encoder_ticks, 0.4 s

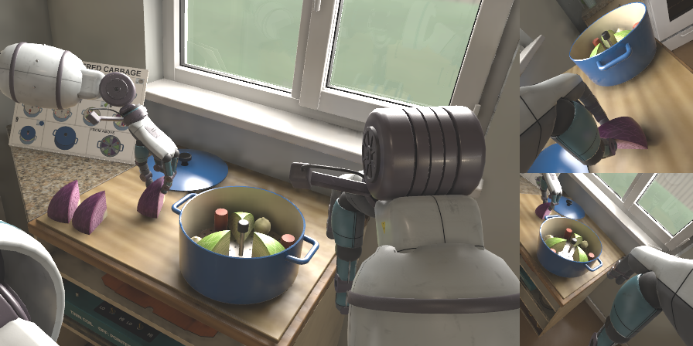R joints 34 66 44 131 -86 105 -170, 451 -453 295, 0 0 -100, 92 39 1, 119, tips 21 -14 152, 30 130 154, 6 130 154. L joints 129 47 -104 101 116 -50 -38, 720 99 89, 0 0 -100, -15 99 0, 9, tips 21 -36 153, 23 -77 155, 9 -54 79. Torso joints 396. Base. Camera -23 -551 672, 79 39 -48, 48 -87 9
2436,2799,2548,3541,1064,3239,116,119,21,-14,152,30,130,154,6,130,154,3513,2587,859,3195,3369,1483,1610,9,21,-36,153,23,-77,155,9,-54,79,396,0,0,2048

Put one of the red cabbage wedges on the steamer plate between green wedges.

2434,2796,2548,3542,1061,3239,113,119,21,-14,152,30,130,154,6,130,155,3591,2572,878,3208,3398,1436,1687,0,22,-51,149,26,-62,150,9,-55,79,398,0,0,2048
